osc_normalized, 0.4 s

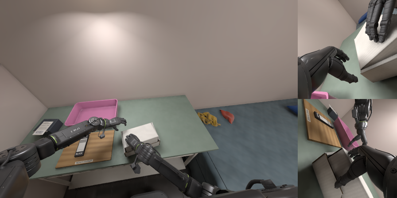R 418 56 101, 32 6 -95, 72 63 28, 81, tips 13 -10 103, 18 91 103, 4 90 106, -11 90 103, -24 88 86. L 555 128 108, 13 -26 -96, -38 88 -29, 54, tips 13 -4 106, 17 -69 105, 3 -72 105, -10 -71 102, -23 -78 91. Base. Head -9 43. Camera 136 -11 756, 72 -11 -68, -15 -99 0

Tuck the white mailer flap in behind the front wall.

[-0.027, -0.003, -0.142, 0.005, -0.008, -0.006, -1.00, 0.000, 0.000, 0.000, -0.002, -0.009, 0.006, 0.000, 0.000, 0.000, 0.000, 0.000, 0.000, 0.000, 0.000, 0.000, -0.036, 0.280, 0.244, -0.136, -0.161, 0.308, 0.05, 0.001, -0.058, -0.001, 0.000, 0.020, 0.000, 0.000, 0.025, 0.001, 0.000, 0.010, 0.000, -0.002, 0.046, 0.003, 0.000, 0.000, 0.000, 0.000, 0.000]
